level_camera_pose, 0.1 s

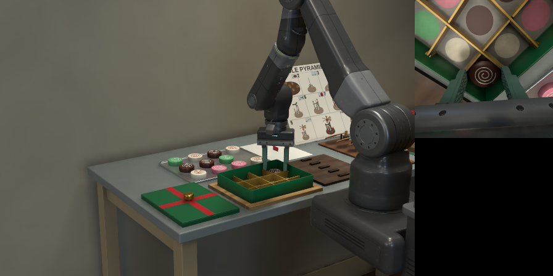R 208 643 1823, 0 100 0, -98 0 21, 52. Base. Camera 685, 0 29 96, 100 1 0
R552661706500600500402500521052 B500500500

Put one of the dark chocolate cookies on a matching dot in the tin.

R551654705500600500402500519062
